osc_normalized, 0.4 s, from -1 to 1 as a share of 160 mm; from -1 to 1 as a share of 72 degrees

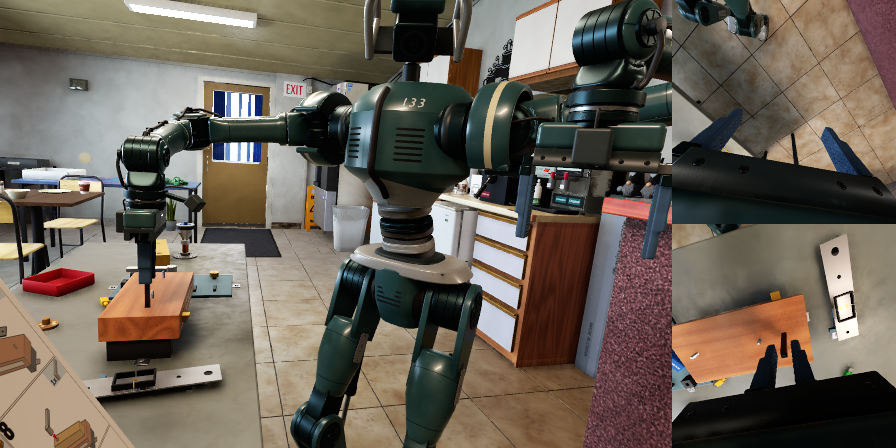R 498 -232 142, 0 0 -100, 62 78 0, 20. L 328 392 301, 0 0 -100, 0 100 0, 110. Base. Camera 843 443 373, -78 -60 -17, -61 79 7

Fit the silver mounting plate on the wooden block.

[0.017, 0.023, 0.331, 0.000, 0.000, 0.078, 0.63, 0.000, 0.000, 0.000, 0.000, 0.000, 0.000, -1.00, 0.000, 0.000, 0.000]
